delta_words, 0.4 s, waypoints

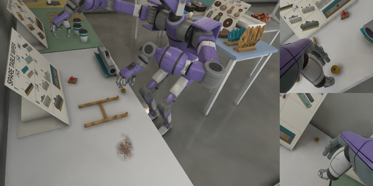R -390 488 989, 0 100 0, -92 0 -40, 37, tips 15 21 124, 24 73 125, 6 72 125, -10 40 66. L -3 595 731, 0 100 0, 91 0 42, 40, tips 15 -19 124, 24 -74 125, 7 -74 125, -10 -41 66. Base. Camera 1428, 8 66 75, 99 -11 0

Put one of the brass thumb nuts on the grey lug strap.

R right 0 close 1t500500500m500500500r500500500 L left 11 down 39 away 4 close 1t500500500i500501500m500501500r500500499 B500500500
